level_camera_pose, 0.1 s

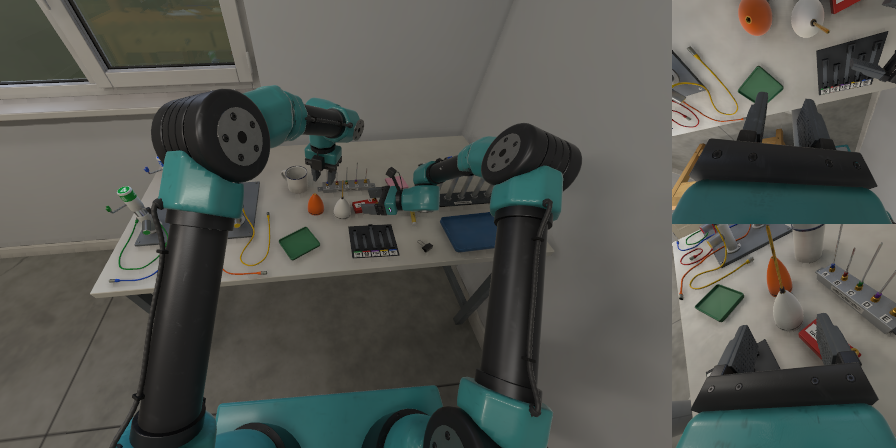R 114 637 668, -88 34 33, 35 0 94, 73. L -36 514 646, 0 100 0, 93 0 -36, 39. Camera 739, 0 75 66, 100 0 0
R529659417412534533535500594073 L491629411500600500593500464039

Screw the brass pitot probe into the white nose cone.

done
